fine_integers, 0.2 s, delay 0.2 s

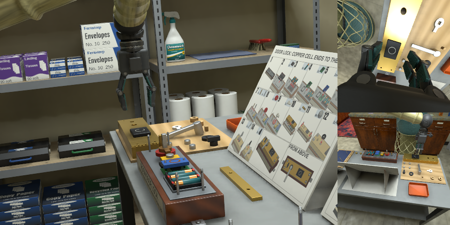R 585 124 133, 0 1 -100, 100 8 0, 67. Camera 510 -1206 381, 12 97 -21, 99 -14 -8
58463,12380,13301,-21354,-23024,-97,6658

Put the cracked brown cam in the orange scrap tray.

59823,2624,16258,-21334,-23025,-81,4249
